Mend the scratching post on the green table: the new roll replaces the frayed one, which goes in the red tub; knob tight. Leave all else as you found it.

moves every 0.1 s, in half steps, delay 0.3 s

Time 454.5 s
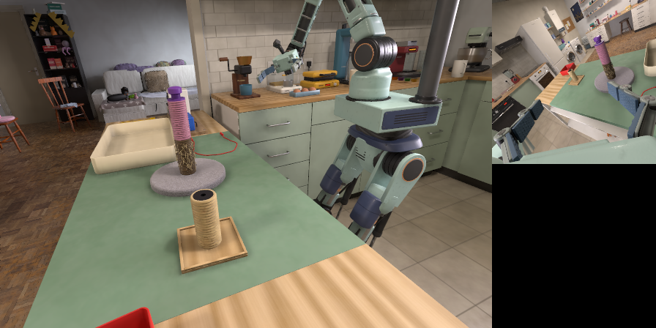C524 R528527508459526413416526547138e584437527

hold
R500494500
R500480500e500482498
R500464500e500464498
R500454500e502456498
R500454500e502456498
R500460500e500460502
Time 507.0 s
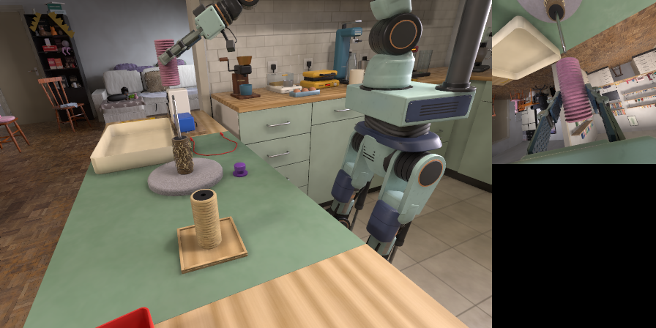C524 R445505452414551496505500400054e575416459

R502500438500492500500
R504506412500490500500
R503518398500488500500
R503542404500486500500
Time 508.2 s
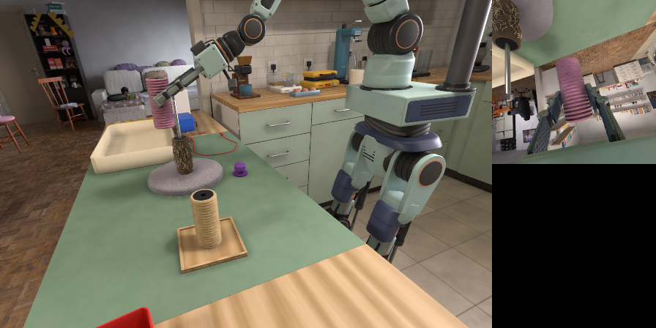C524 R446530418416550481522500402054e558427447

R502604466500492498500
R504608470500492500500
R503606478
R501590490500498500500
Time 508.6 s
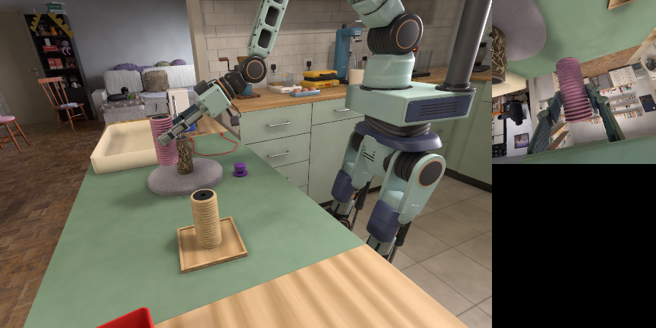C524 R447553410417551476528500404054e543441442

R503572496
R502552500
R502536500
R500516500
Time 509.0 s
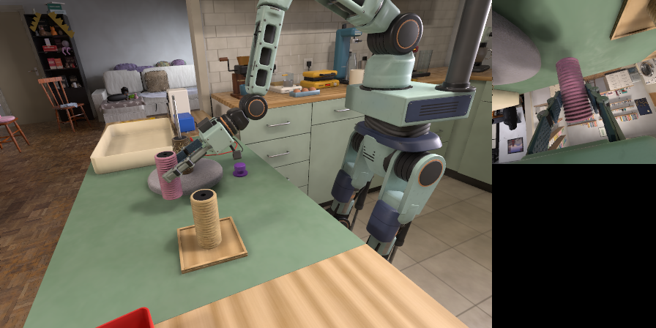C524 R447576405418550473531500405054e532458438

R500504500
hold
hold
R502500500500498500531
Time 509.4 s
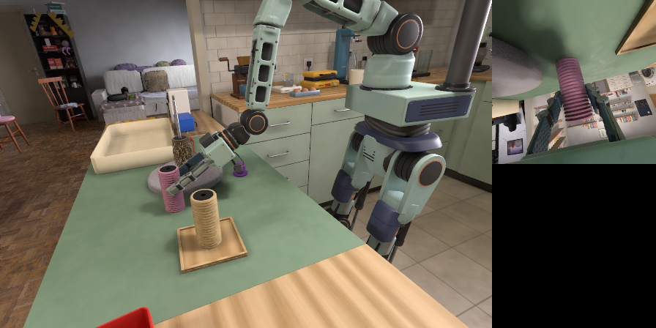C524 R447584405418551473531500405054e529466437

hold
hold
hold
hold
hold
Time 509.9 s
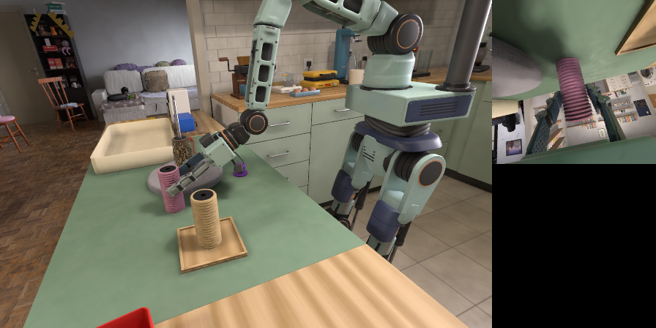C524 R447584405418551473532500405063e529466438

R512492504
R533480512
R554466521500502500500
R569456529
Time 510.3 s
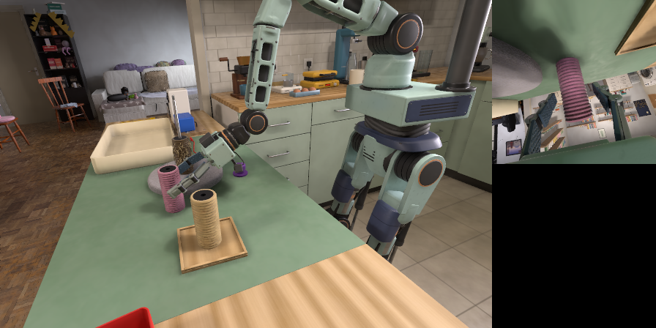C524 R447584405418551473532500405085e529466438

R565460545500504500515
R549472571498510500500
R528488591498516500500
R513498599500518502500
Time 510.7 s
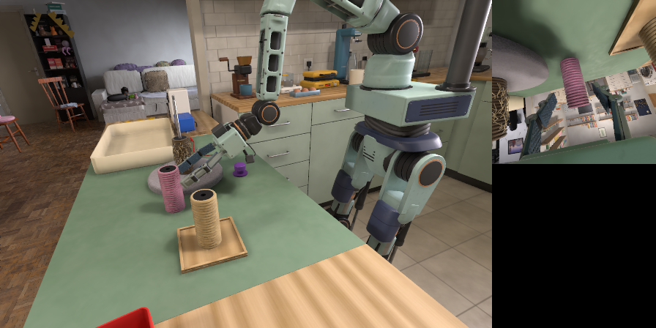C524 R458577409418551473531500405085e533457439

R507504602502520502500
R504506603500520500500
R497508600500520500500
R482510590500518502500
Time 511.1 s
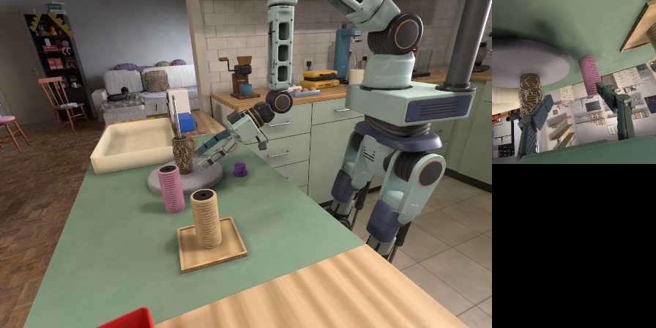C524 R465574427416550481522500402100e534452446

R468512562500512502500
R459510533500508500500
R466506512
R484504500
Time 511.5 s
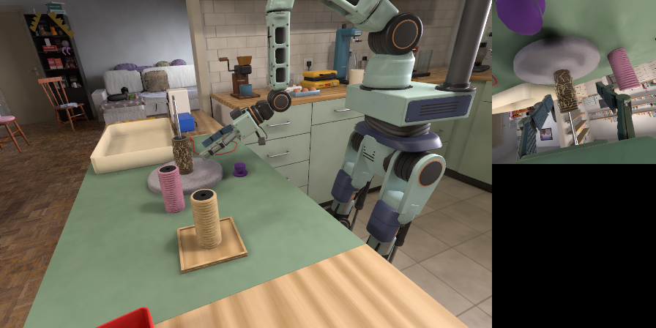C524 R464575448414550493508500400100e532453453

R498502500
hold
hold
R480502499500500500482
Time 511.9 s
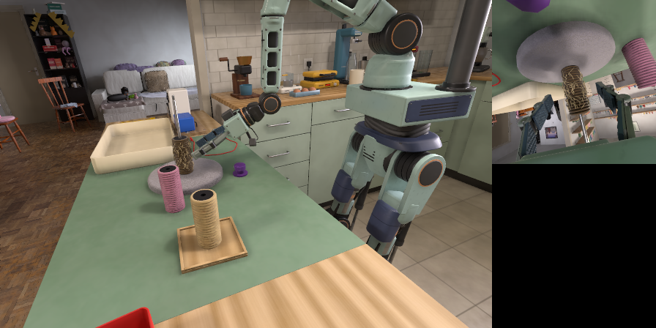C524 R458577452413550496504499400100e531456455

R462504499
R454506500
R458504500
R466502499
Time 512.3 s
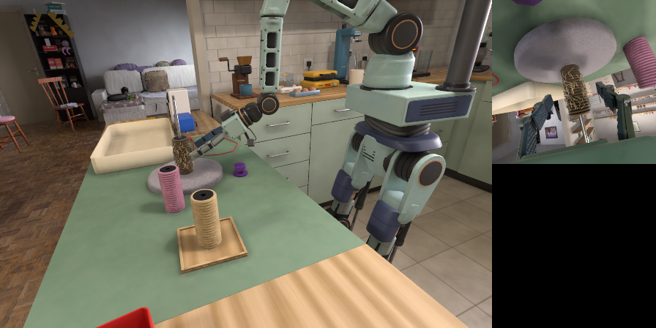C524 R455577452413550496504499400100e531456455

R474500499
hold
R496500499
hold
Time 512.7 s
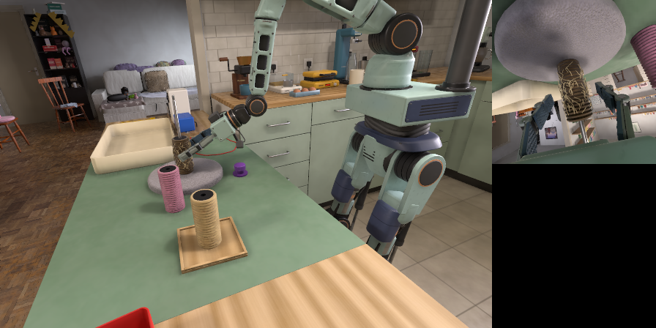C524 R446578452413550496504499400093e529459455

R500500500500500500460
R500500500500500500460
R500500500500500500464
hold
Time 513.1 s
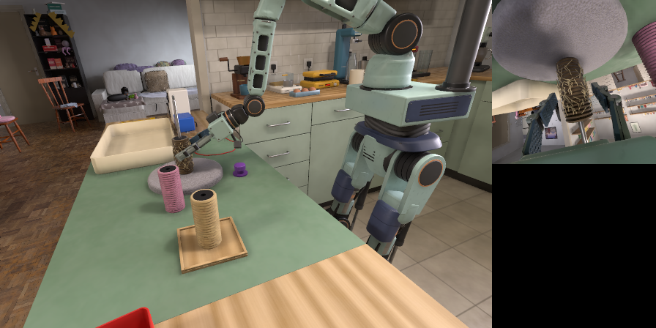C524 R445578452413550496504499400080e529459455

hold
hold
hold
hold
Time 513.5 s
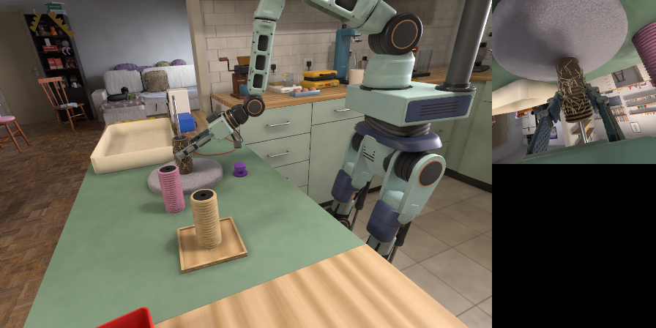C524 R445578452413550496504499400054e529459455

R500478500
R500452500
R500430500
R500420500
R500408500
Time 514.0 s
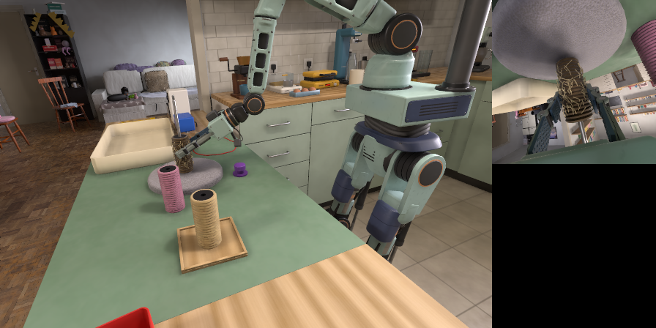C524 R445575452413550496504499400054e530458455

R500400500
R500400500
R498400500
R500400500
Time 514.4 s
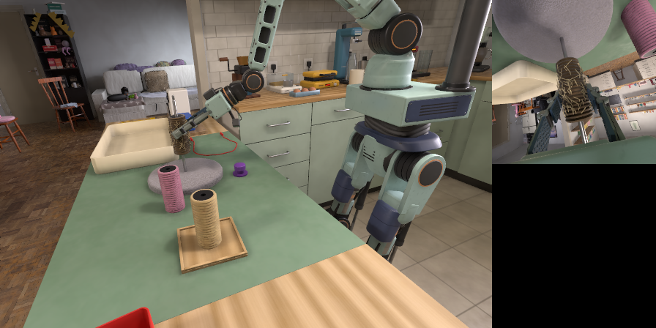C524 R445557452414550496504499400054e539444455

R500402500
R500400500
R498398500
R500402500
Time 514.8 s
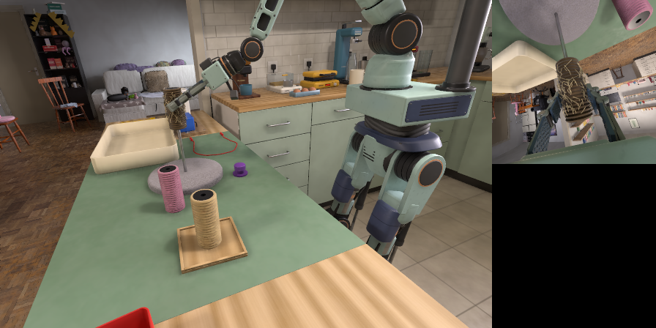C524 R445536452414550496504500400054e553429456

R500410500
R498426500
R498450500
R498474500
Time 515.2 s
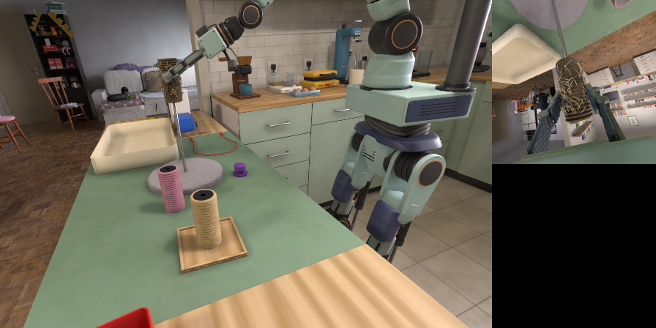C524 R446514452414550496504500400053e568420457

hold
hold
hold
hold
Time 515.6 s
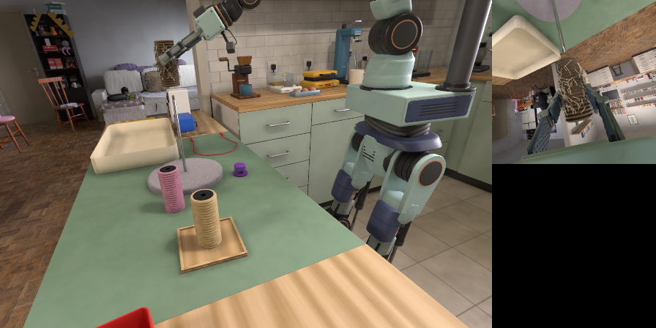C524 R445505452414550496505500400053e575416457

R504500470500490500500
R506500438500480500500
R507500414500472500500
R507504398500466500500
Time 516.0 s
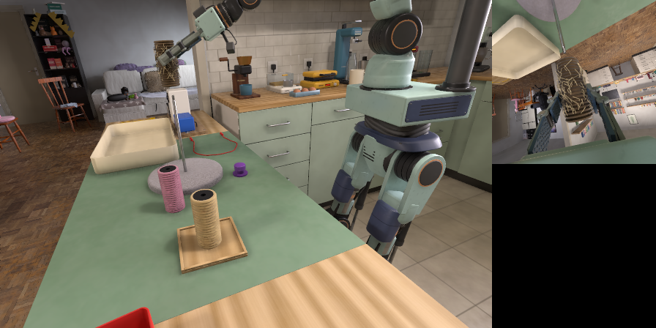C524 R445505451413550495505500400053e575416457

R508510394500468500500
R509516390500472500500
R509524390500478500500
R508528394498484502500
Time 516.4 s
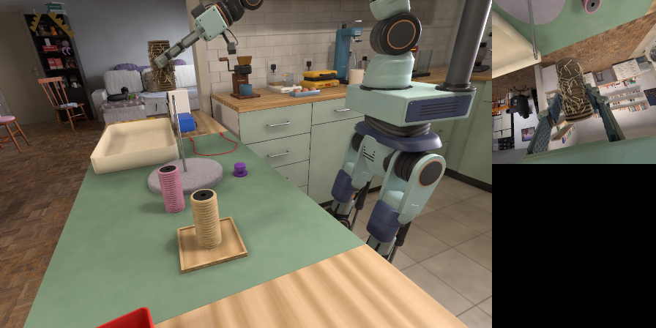C524 R447506432417550477527500404053e574417461

R508532396500486502500
R507534398500488500500
R510536396500490500500
R510534396500490500500
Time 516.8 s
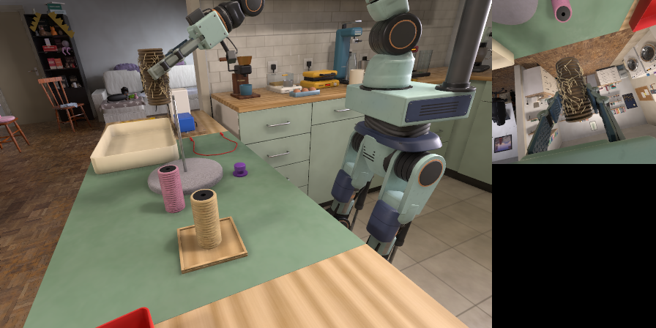C524 R449511409421549465541500409053e568420458

R510534396500490500500
R508534396500490500500
R509536398500488500500
R510534396500488500500
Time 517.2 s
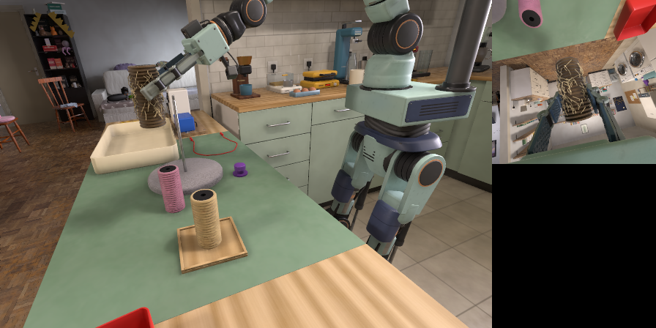C524 R451519386424550458548500412053e562424447

R509534398500490502500
R510534394500490502500
R510534396500490500500
R507534398500490500500
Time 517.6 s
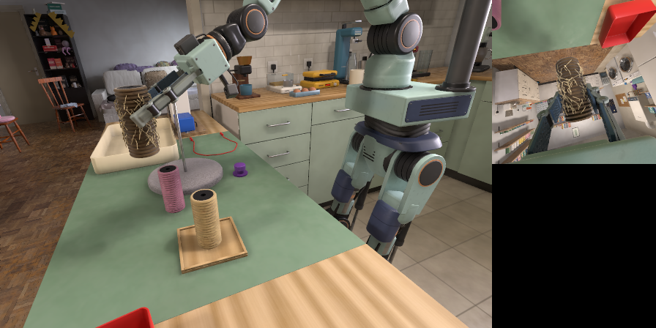C524 R452527363428550452555500417053e556431435

R509534398500488500500
R509534398500488500500
R509534398500490500500
R509534398498490502500
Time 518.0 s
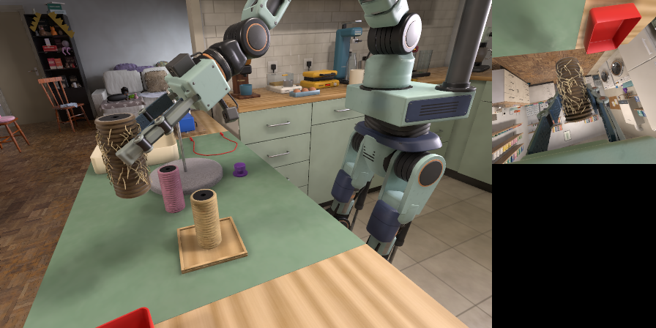C524 R454535341432550447561500421053e553440421

R509534398498490502500
R507534400500490500500
R509536398500488500500
R509542402500490502500
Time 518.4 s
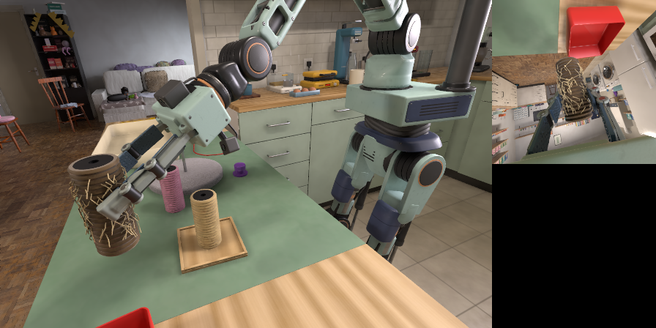C524 R456542318436550442567500426053e551453409

R507560420500492502500
R506582440498494500500
R502598468498496500500
R499604490
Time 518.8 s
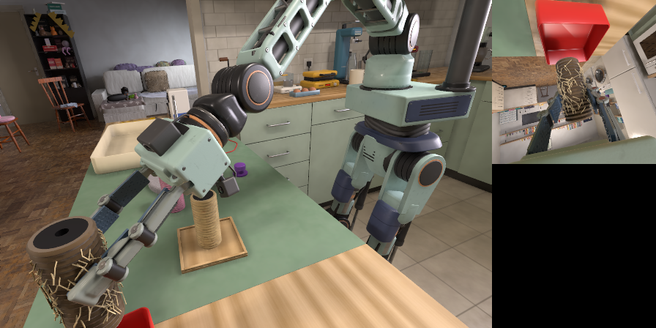C524 R458551296440550437573500431053e551470397

R500590500
R497572504
R497552504
R500538502
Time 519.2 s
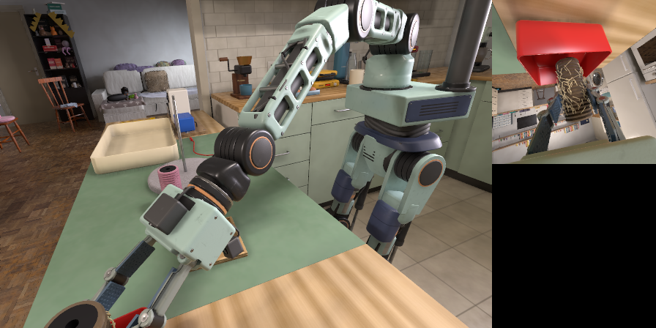C524 R459573290442550436574500433053e549491392

R500516500
hold
R500500502
hold
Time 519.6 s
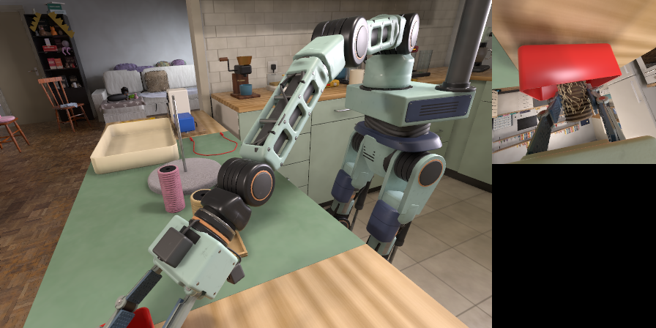C524 R458583290442550436574500433053e549503392

R500500502500500500531
hold
R500500500
hold
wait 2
